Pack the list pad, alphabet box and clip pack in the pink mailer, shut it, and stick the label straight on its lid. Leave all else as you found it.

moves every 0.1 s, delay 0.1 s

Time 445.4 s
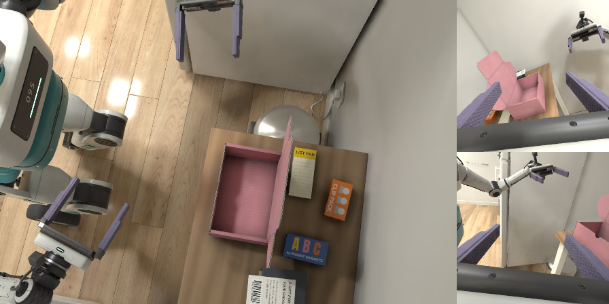C575 R424781299544516588589501455128e336816248 L486755374499515401405530505128e426787458

hold
Le502504495
Le504511486
Le506515479
Le507515477
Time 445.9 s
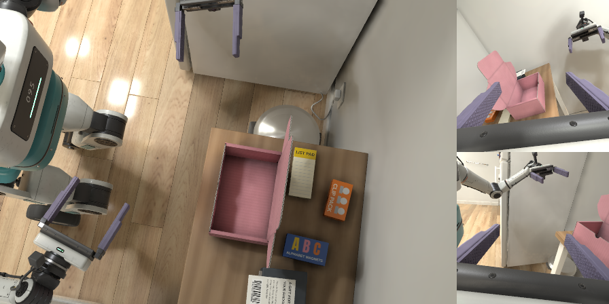C575 R424781299544516588589501455128e335816248 L486755374499515401405530505128e427789455

Le507513476
Le507510476
hold
hold
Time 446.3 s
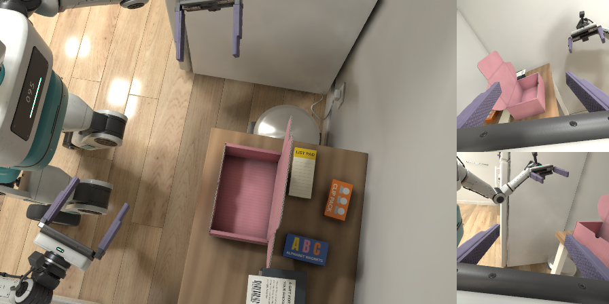C575 R424781299544516588589501455128e335816248 L486755374499514401405530505128e430794445

hold
hold
Re506507506
Re517516516
Re525521523
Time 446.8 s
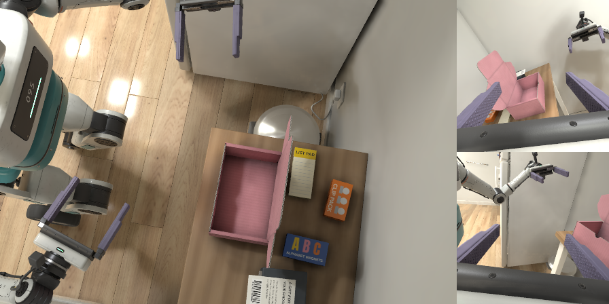C575 R424781299544516588589501455128e336818249 L486755374499515401405530505128e430795444

Re528520525
Re529517526
Re529513524
Re519507515
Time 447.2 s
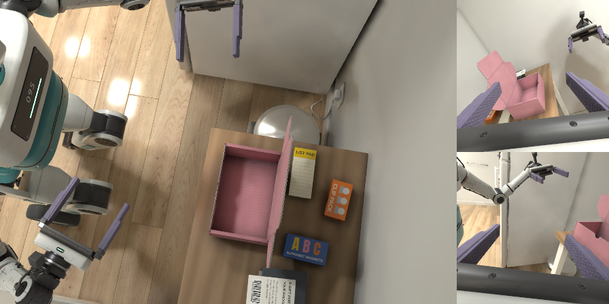C575 R424781299544515588589501455128e348826260 L486755374499515401405530505128e430795444

hold
hold
hold
R505493504
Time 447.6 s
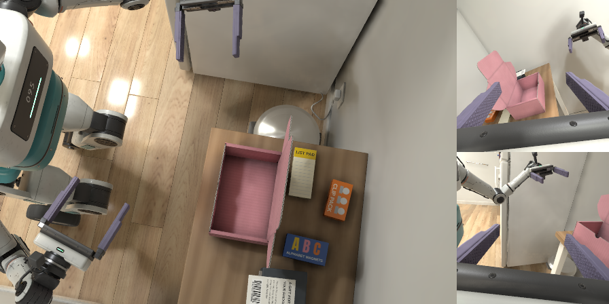C575 R424781299544516588589501455128e353828264 L486755374499515401405530505128e430795444

R512484509
R520474515
R525467519
R526465520
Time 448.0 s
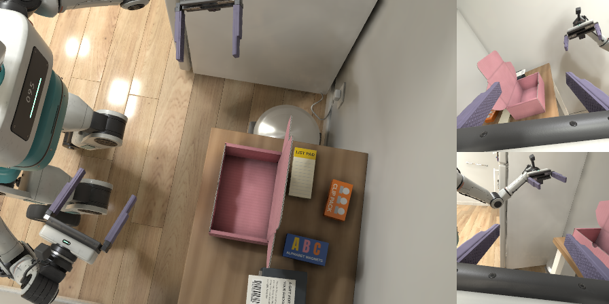C575 R430773304544516589590501456128e360826259 L486755374499515401405530505128e430795444

R525467518e542481486
R520474514
R513482509
R506491504
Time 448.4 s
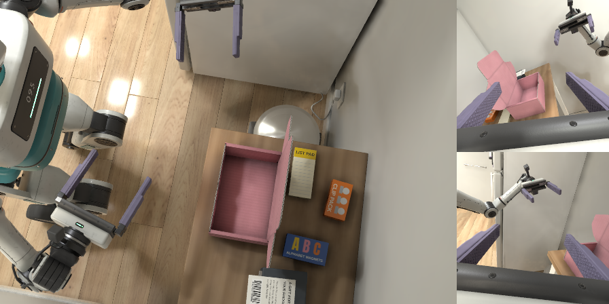C575 R440760311543516589590501456128e377818252 L486755374499515401405530505128e430795444

R502497501
hold
hold
R500497500 L500498500
R500491500e501491500 L500491500e501492498
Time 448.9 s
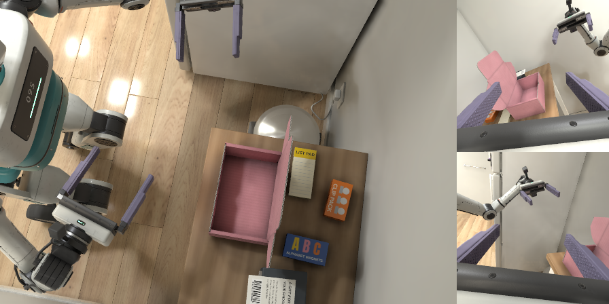C575 R441759312544516588589501455128e380816252 L486755374499515401405530505128e430795444

R500483500e500483500 L500483500e501483498
R499479500e500479500 L500478500e500479499
R500481500e500480500 L500480500e500480500
R500486500e498484502 L500486500e498484500
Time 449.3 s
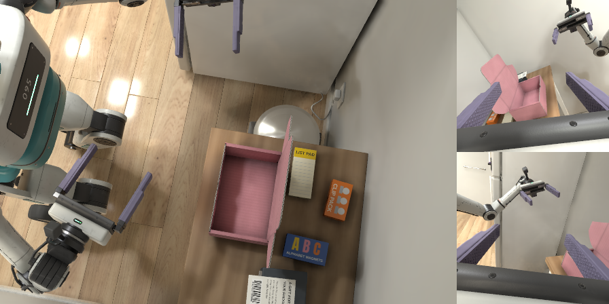C575 R441752312544516588589501455128e380810251 L486749374499515401405530505128e430789443

R500494500 L500494500
hold
hold
hold
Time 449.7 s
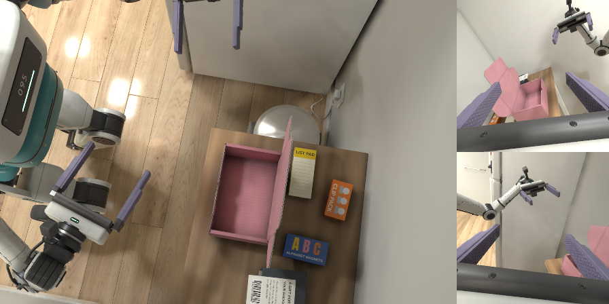C575 R441749312544516588589501455128e379806252 L486745374499515401405530505128e430785443

hold
B501500500
B508500498
L500500500 B520500496
B533500493
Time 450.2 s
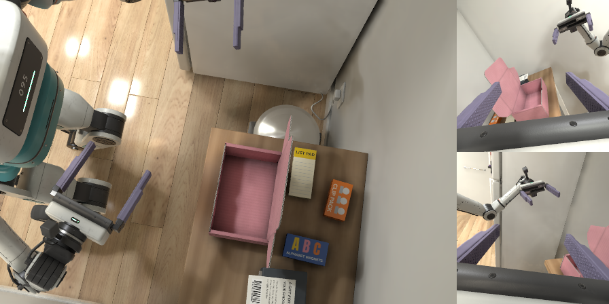C575 R441748311544516588589501455128e380806252 L486745374499515401405530505128e431785443

B544500491
B553499489
B559499488
B562499488
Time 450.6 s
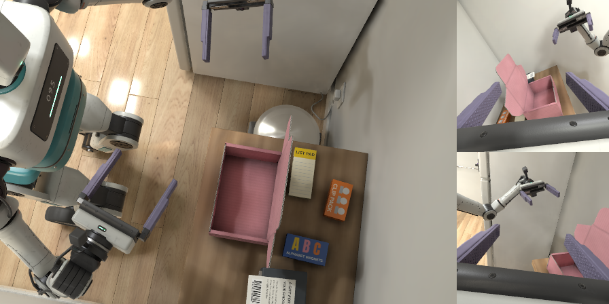C575 R458748306547516587588501453128e396806248 L505745367497515401405530508128e451785438

B562500488
B558500488
B552499489
B543499491
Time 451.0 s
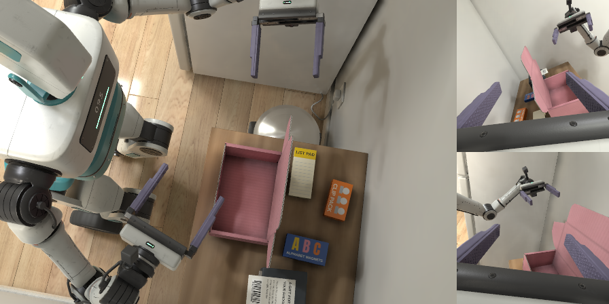C575 R484748298550516585586501450128e418806242 L532745357493515401405530512128e481785430

B532500493
B519500496
hold
hold
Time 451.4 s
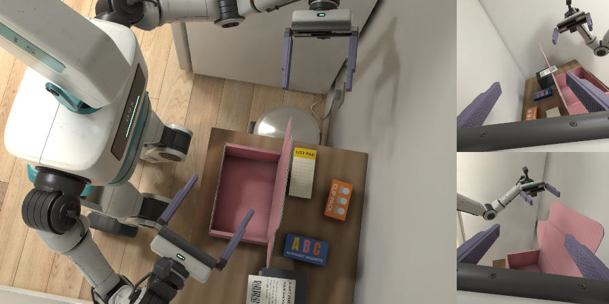C575 R497749293551516584585501448128e431806239 L547745351490515402406530514128e498785425

hold
hold
hold
hold
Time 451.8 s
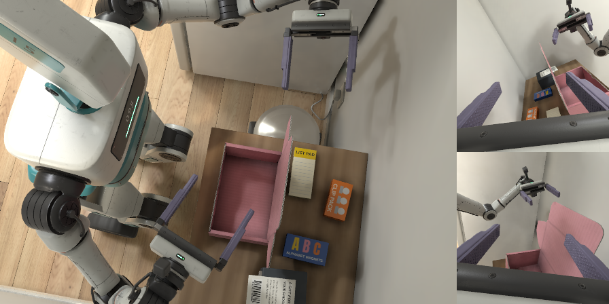C575 R497748293551516584585501448128e430806239 L547745351490515402406530514128e497785425

L506508498503499501500
L513518496507499502500
L519528493512498502500
L523535491515497503500
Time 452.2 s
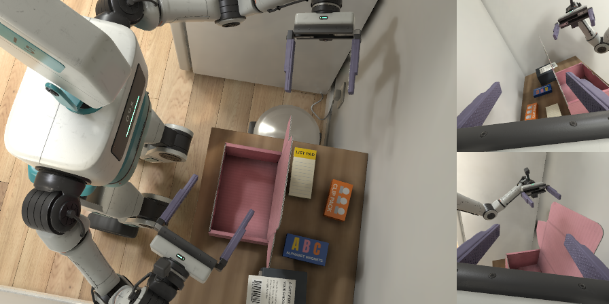C575 R497748293551516584585501448128e430806239 L550749350491519402405528514128e498783425

L522538489517497503500
L518539486517497503500
L514539483517496503500
L511539480518496504500
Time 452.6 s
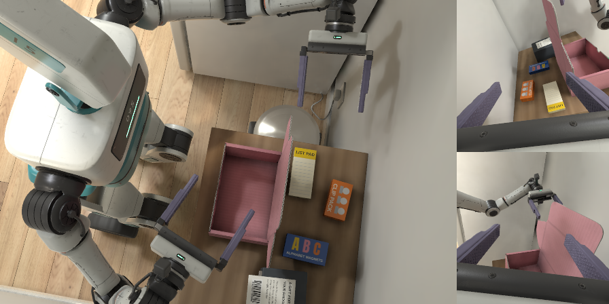C575 R497748293552516584585501448128e431806239 L559765345493542409403520517128e502777422

L508539476518497504500
L505540473517498503500e508495475
L502543473517498502500
L497544473517498502500
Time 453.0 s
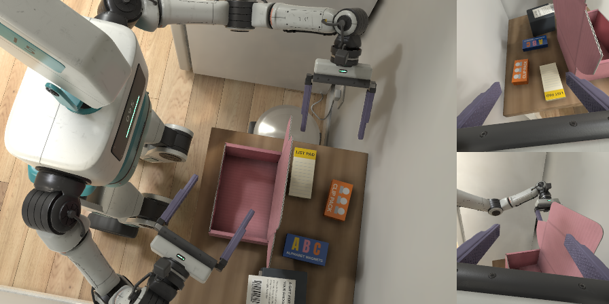C575 R497748293552516584585501448128e431806239 L562782335493564423402510517128e506774414

L492541476516498503500
L489538479514498502500
L490529486511498501500
L491519492507499501500
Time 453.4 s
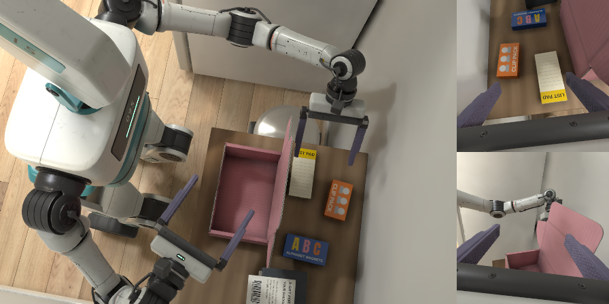C575 R497748293551516584585501448128e431806238 L559801324492580441401502516128e507774404

L495509496503500501500
hold
hold
hold
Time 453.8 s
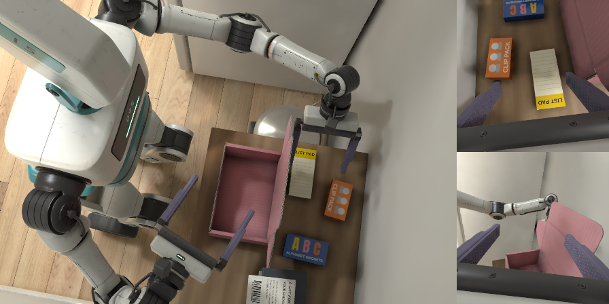C575 R497748293551516584585501448128e431806238 L557806322492584446401500515128e507775402

hold
L497508499
L495516498
L496518497
L498514496
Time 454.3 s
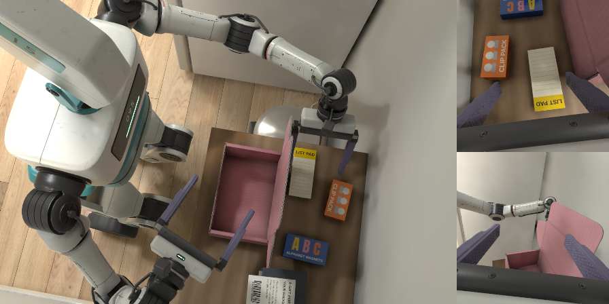C575 R497748293551516584585501448128e431806238 L556810321492584446401500515128e506777402

L499508496
hold
hold
L500500500500501500460
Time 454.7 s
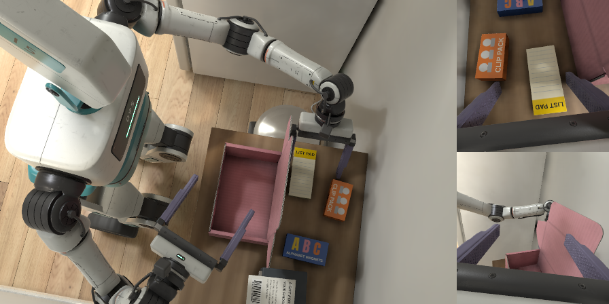C575 R497748293551516584585501448128e431806238 L555813320492584446401500515128e505779402

L500500500501501500460
L500499500501500500460
L500499500500499500460
L500500500499500500460
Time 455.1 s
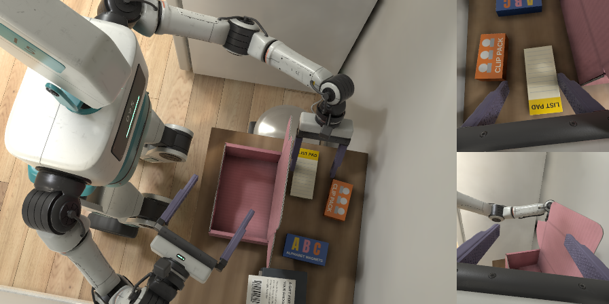C575 R497748293551516584585501448128e431806238 L555813320491584447401500516086e506778401

hold
L500500501500500500500
L500500501501500500495
hold
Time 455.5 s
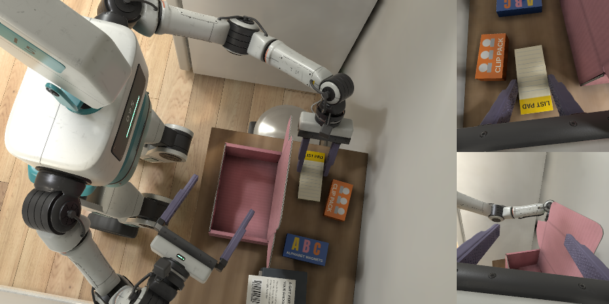C575 R497748293551516584585501448128e431806238 L555813320491584446401500516060e505779402

L500500500500500500500
hold
hold
L500491500
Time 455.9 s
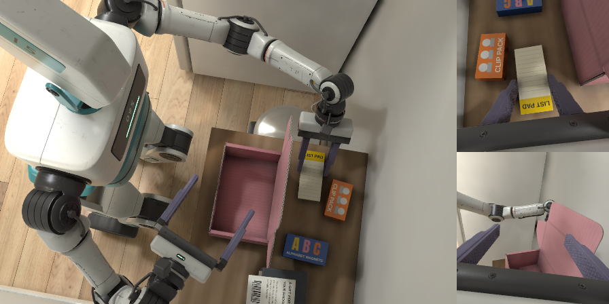C575 R497748293551516584585501448128e431806238 L555813320491584446401500516060e505779402

L500481502e502495498
L498476511
L495478523
L492486536499500500500
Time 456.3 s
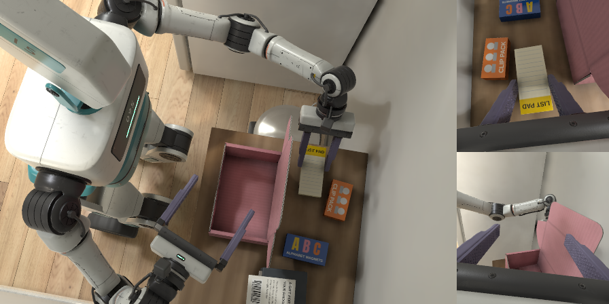C575 R497748293551516584585501448128e431806238 L555806323492584446401500515060e506777403

L489496545
L486499548498500501500
L483497547
L478494544
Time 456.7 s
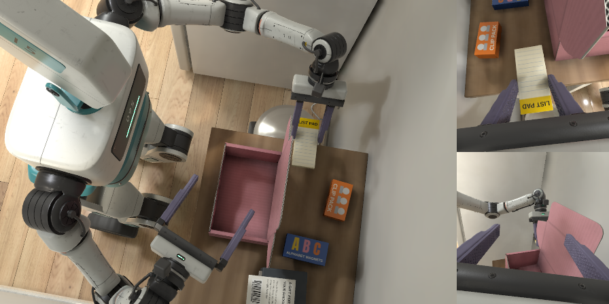C575 R497748293551516584585501448128e431806238 L549803343492583445401501515060e502780419

L474490540499500501500
L467486532499499501500e479497541
L462481521499498501500
L459477505499498501500
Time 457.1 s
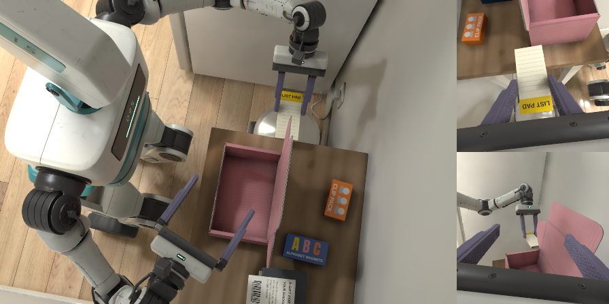C575 R497748293551516584585501448128e431806239 L537798359493582444401501513060e494781437

L460477490499497501500
L465478476500495501500
L470480466500494501500
L476485459500494501500
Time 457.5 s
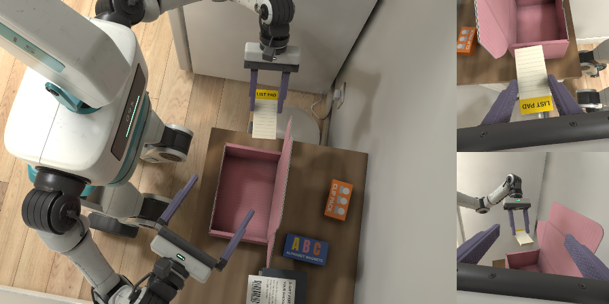C575 R497748293551516584585501448128e430806239 L521788353497582443400501506060e491780442

L483489455500494501500
L488494452500494500500
L492498450500493500500
L495501450500493500500e515500455
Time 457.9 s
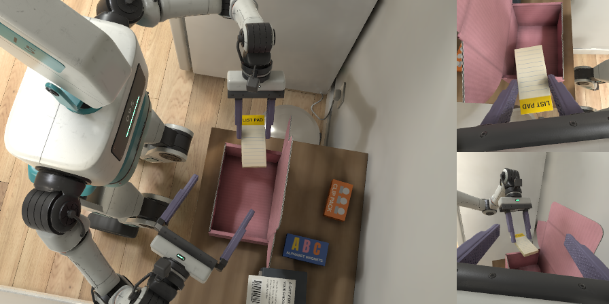C575 R497748293551516584585501448128e430806239 L514785333502583444400500497060e500778428

L497502450500494500500
L498504453500495500500
L499504458500495500500
L500504468500496500500
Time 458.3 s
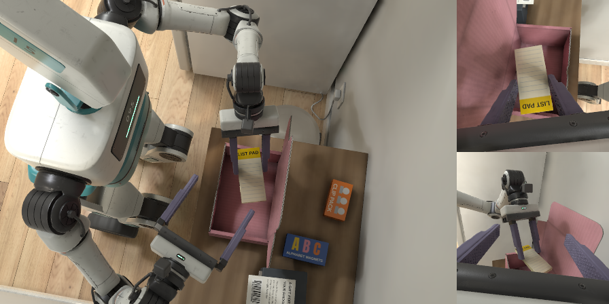C575 R497748293552516584585501448128e431806239 L512786312506584446401500488060e506777409

L500503479
L500501489500499499500
hold
hold
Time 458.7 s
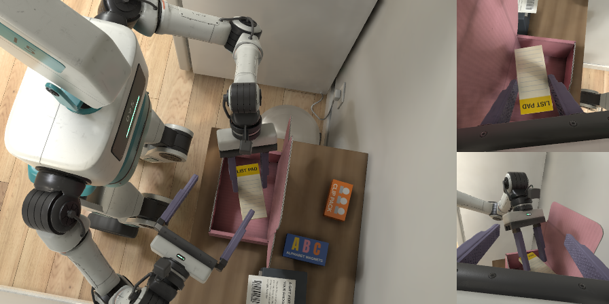C575 R497748293552516584585501448128e431806239 L512787304509584447401501485060e507776400

hold
hold
L501507502
L501516504
